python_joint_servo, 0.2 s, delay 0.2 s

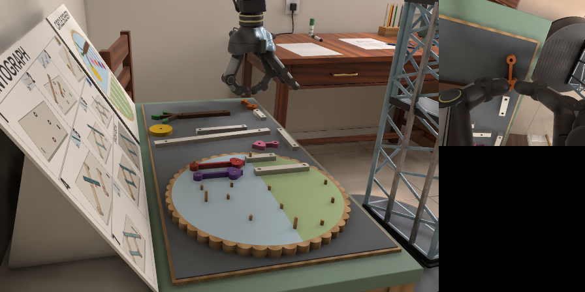R joints -36 90 -44 121 -65 -51 -99, 477 -86 807, -5 -1 -100, -99 -11 5, 5, tips 0 -15 158, 30 124 157, 0 13 160, -30 123 159. Torso joints 775. Camera 882 869 1123, -29 -86 -42, -95 31 2
arm.servo_j([-0.623, 1.570, -0.766, 2.109, -1.143, -0.891, -1.729])
arm.gripper.move(0.005)
arm.move_thumb(0.000, -0.015, 0.158)
arm.move_index(0.030, 0.124, 0.157)
arm.move_middle(0.000, 0.013, 0.160)
arm.move_ring(-0.030, 0.123, 0.159)
torso.move(0.775)

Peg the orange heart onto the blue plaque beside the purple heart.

arm.servo_j([-0.610, 1.605, -0.743, 2.070, -1.116, -0.877, -1.725])
arm.gripper.move(0.006)
arm.move_index(0.030, 0.125, 0.157)
arm.move_ring(-0.030, 0.125, 0.157)
